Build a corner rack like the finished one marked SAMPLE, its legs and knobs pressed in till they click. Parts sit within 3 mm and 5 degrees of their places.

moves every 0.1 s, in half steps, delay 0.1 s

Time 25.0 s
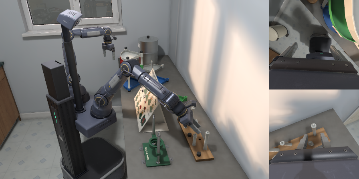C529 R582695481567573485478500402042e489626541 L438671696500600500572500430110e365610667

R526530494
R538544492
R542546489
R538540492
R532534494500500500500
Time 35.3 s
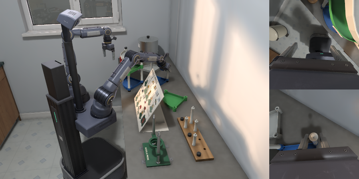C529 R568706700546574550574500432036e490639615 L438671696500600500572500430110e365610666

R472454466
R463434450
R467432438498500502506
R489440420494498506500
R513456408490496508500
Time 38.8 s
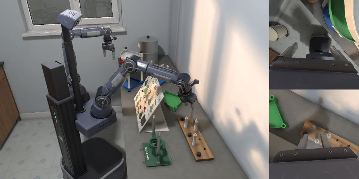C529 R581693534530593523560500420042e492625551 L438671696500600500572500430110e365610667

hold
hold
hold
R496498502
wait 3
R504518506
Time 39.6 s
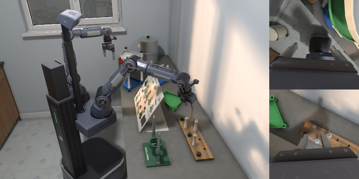C529 R581693534530593523560500420042e492625551 L438671696500600500572500430110e365610667

R512538510
R516554514
R516558514
R514554514
R512544512
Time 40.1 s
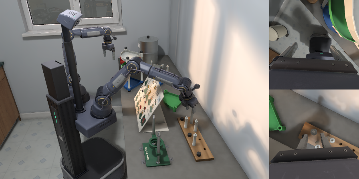C529 R584703537530593523560500420042e496628552 L438671696500600500572500430110e365610667

R510534510
R508526508
R504516504
hold
hold
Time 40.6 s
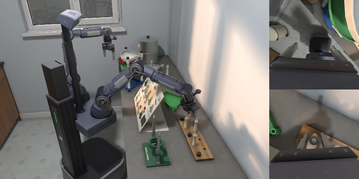C529 R587713539530593523560500420042e500632552 L438671696500600500572500430110e365610667

R498496500500500500460
R498496500500500500460
R498498500500500500460
hold
R496498500500500500460
hold
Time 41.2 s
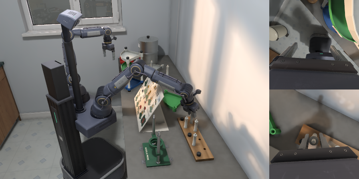C529 R587713539530593523560500420026e500632552 L438671696500600500572500430110e365610667

R498496500
hold
hold
hold
R496474500
R496450504
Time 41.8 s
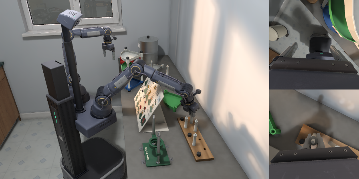C529 R587713539530593523560500420017e500632552 L438671696500600500572500430110e365610667

R494434516
R488434532
R483434554500498500500
R475434572
R469438582
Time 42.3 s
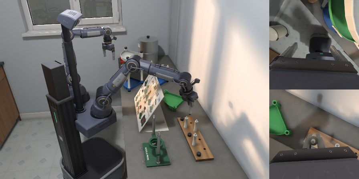C529 R585696548530593523561500421017e494626555 L438671696500600500572500430110e365610667

R465442586
R463448592
R461456592
R459460599
R457466599
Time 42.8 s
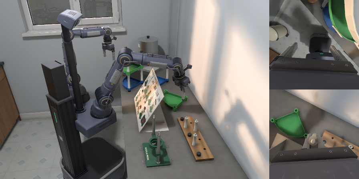C529 R576683572530593523561500421017e482617558 L438671696500600500572500430110e365610667

R457470597
R457474599
R457480599
R455484603
R455488601
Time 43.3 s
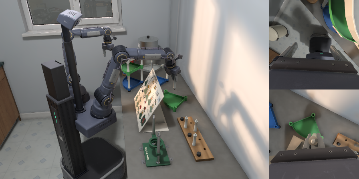C529 R565676598530593523561500421017e474613560 L438671696500600500572500430110e365610667

R455492599
R453500601
R455504599
R455512599
R455518601
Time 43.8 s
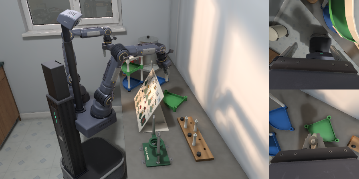C529 R554676625530593523561500421017e473612564 L438671696500600500572500430110e365610667

R457526597
R457534595e503504558
R461544588e503506560
R461554584
R467564574
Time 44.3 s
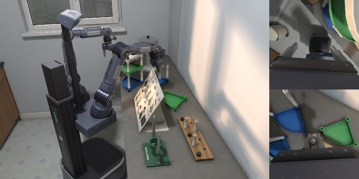C529 R543686650530593522561500421017e475613578 L438671696500600500572500430110e365610666

R471566566
R479560550
R486544532
R492524514
hold
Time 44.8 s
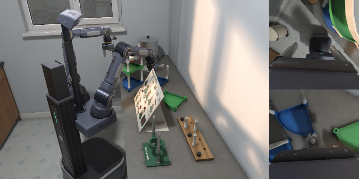C529 R537701664530593523561500421017e477616591 L438671696500600500572500430110e365610666

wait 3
R500498498
R500498496
hold
R500498498
hold
hold
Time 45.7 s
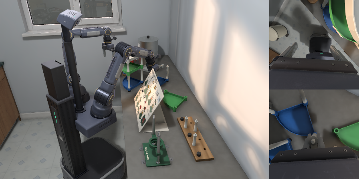C529 R538701664530593523561500421017e477617591 L438671696500600500572500430110e365610666

R500514498
R502530500
R502536500
R500532500
R498526498
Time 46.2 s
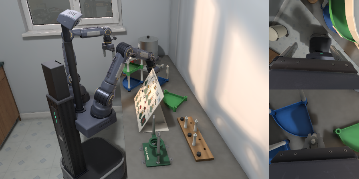C529 R538707664529593523561500421017e478618593 L438671696500600500572500430110e365610666

R498524498500502498500
R498526498
R500534498
R500538498
R500542498
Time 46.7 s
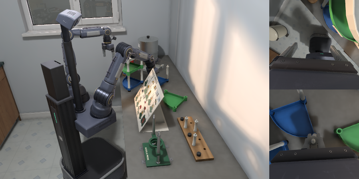C529 R538709664531592523560500420017e478618595 L437670696500600500571500430110e365610667

hold
R498538498
R498524498
R498508498
R498500498
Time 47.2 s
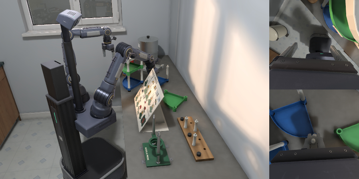C529 R538709664532592523560500420017e478618595 L437671696500600500572500430110e365610667

R498496498
R498494498
hold
hold
hold
R498498498498498502500
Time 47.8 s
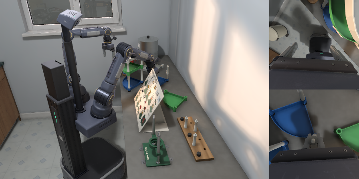C529 R538708664531592523560500420017e478618594 L438670696500600500572500430110e365610666

hold
R498500498
R496504498
R498506498500500500519
hold
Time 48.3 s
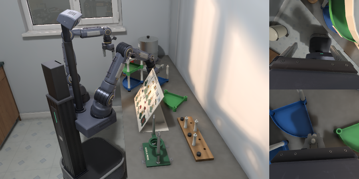C529 R538709664531592523560500420017e478618594 L438670696500600500572500430110e365610666

R498502500
hold
hold
hold
hold
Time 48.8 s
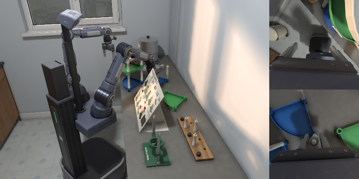C529 R538709664531592523560500420036e478618595 L438671696500600500572500430110e365610666

hold
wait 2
R492474492
R484448486
R476430482
R474428480500500500504
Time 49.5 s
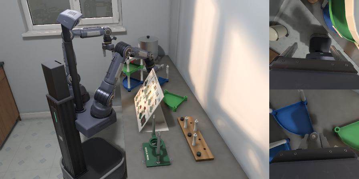C529 R536702662530592523560500420036e476617592 L438671696500600500572500430110e365610666

R482440486
R490456492
R494464496
R496468498
R498468498
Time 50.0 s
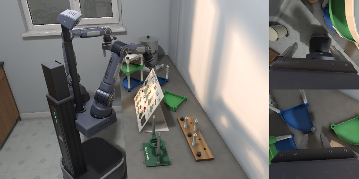C529 R532689659530593523560500420040e472613584 L438671696500600500572500430110e365610667

R500474498
R500484500
hold
hold
hold
hold
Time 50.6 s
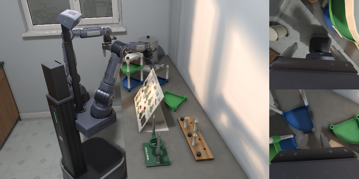C529 R532685660530593523560500420040e471612583 L438671696500600500572500430110e365610666

hold
R500496498 L498496498
R500488498e502490502 L498488498e502490500
R498476498e502478502 L500476498e502478502
R498464498e502464502 L500466498e502464502
R498456498e502460502 L498458500e502458500
R500446498e500456500 L498446500e502456500
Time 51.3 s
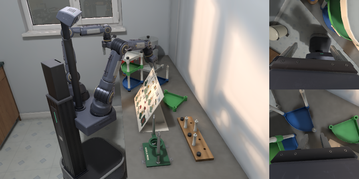C529 R532679660530593523560500420040e472608583 L438665696500600500572500430110e365606667

R500446498e500458500 L498444498e502458500
R498450500e500458502 L498450498e502458500
R498458500e502458504 L498460498e502458502
R498460498e502458504 L498460498e502458502
R498458498e502458502 L498458498e502458500
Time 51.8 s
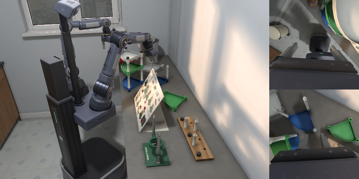C529 R533666660530593523560500420040e471597583 L438652696500600500572500430110e365594666

R498454498e500458502 L500454498e502458500
R498458498e500460502 L500458498e502458502
R498458498e502458502 L498458498e502458502
R500458498e502458502 L498458498e502458500
R500456498e502458502 L498458498e502458500
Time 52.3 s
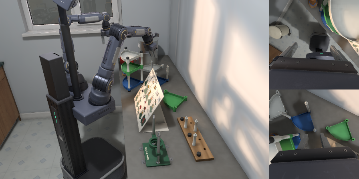C529 R532655660530593523560500420040e471585583 L438641696500600500572500430110e365583666

R498456498e500458502 L498458500e502458500
R498456498e500458502 L498456500e502458502
R498456500e502458502 L498456498e502458502
R498454500e502458502 L498456498e502458500
R498460498e502458504 L498460498e502458500
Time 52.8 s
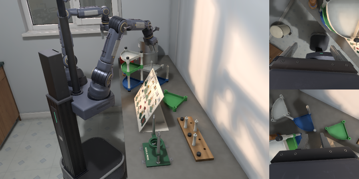C529 R533644660530593523560500420040e471574583 L438630696500600500572500430110e365572666

R498468498e502458504 L498468498e502458502
R498482498e502472504 L498480498e502470502
Re502488504
hold
hold
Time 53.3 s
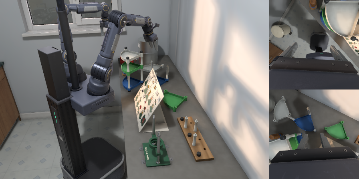C529 R533639660530593523560500420040e472566583 L438624696500600500572500430110e365563666

hold
R512512480500498502500
R526532462498496502500
R537548444498494502500
R537550440498492502500
R535546444498492502500
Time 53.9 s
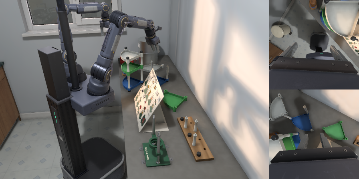C529 R537645653529593522562500422040e474566581 L438624696500600500572500430110e365563666

R525534458500494502500
R518526468500496502500
R518524470
R525534460498496500500
R533548444498494502500
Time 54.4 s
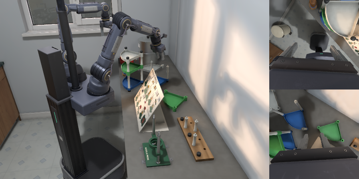C529 R545655642526594523566500425040e478568578 L438624696500600500572500430110e365563666

R539558436498492502500
R543564429498492502500
R541564431498490502500
R541568429496492502500
R539568434498492502500
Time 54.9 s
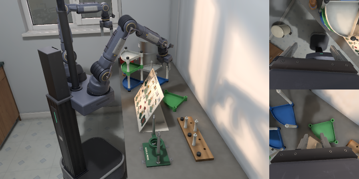C529 R555671625522595523571500430040e487573575 L438624696500600500572500430110e365563666

R539574434498492502500
R537574436498492502500
R535574438496492502500
R535578440496494502500
R533578446498494502500
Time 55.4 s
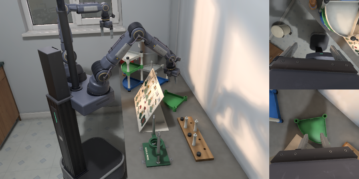C529 R566690608518596522576500436040e500583571 L438624696500600500572500430110e365563666

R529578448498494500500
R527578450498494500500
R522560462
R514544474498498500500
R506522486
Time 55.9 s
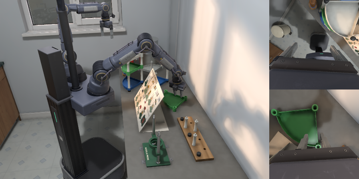C529 R574711595515597521580500440040e512598566 L438624696500600500572500430110e365563666

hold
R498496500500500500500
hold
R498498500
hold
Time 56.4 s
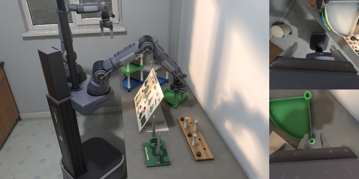C529 R575714593515597520580500440040e514601566 L438624696500600500572500430110e365563666

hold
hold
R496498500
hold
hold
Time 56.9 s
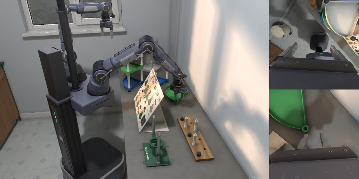C529 R575714593515597520580500440040e514601566 L438624696500600500572500430110e365563666

hold
R506492528502502498500
R513490558
R519492584500502500500
R521494588500502500500
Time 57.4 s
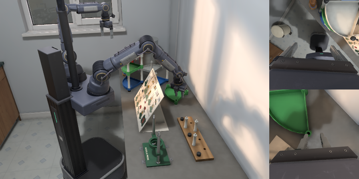C529 R577713601516596521579500439040e514601569 L438624696500600500572500430110e365563666

R519500576
R513506558500500500500
R508518534
R504530518
R502550508
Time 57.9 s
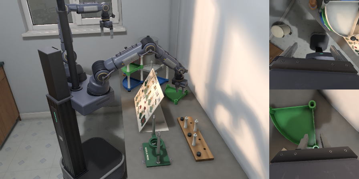C529 R581716617515597521579500439040e517608581 L438624696500600500572500430110e365563666

R502564506500500500500
R504560506
R502544504
R500522502
R498506500
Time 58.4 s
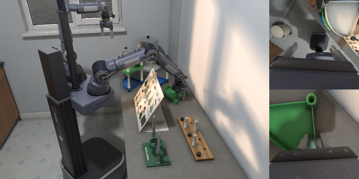C529 R582730619515597520579501439040e520619584 L438624696500600500572500430110e365563666

hold
R498498500500500500460
hold
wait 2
R498498498
hold
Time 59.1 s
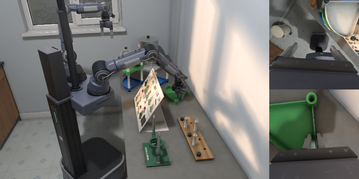C529 R583730619515597521579501439011e521620584 L438624696500600500572500430110e365563666

hold
hold
R496472502
R494444508
R490416522
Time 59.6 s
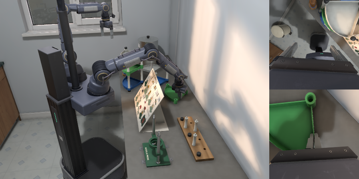C529 R582726619515597520579500439002e520618584 L438624696500600500572500430110e365563666

R482408534
R481400542
R477400546502502498500
R475404546
R475406548
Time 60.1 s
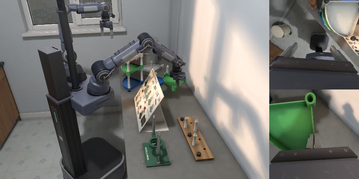C529 R578702629517596521578500438002e512602586 L438624696500600500572500430110e365563666

R471408552500502500500
R467410558500504500500
R461418564
R457426569502504500500
R451446575502506500500
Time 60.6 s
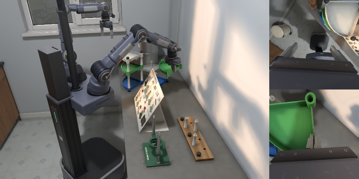C529 R570680644517596520577500436002e502590592 L438624696500600500572500430110e365563666

R445464583
R441492587500502502500
R441514587
R445532583
R451540573500498500500
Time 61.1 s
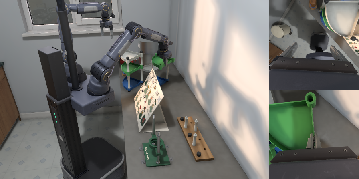C529 R556676666517597520575500434002e495587603 L438624696500600500572500430110e365563666

R463536554500496500500
R472526538
R486512518
hold
hold
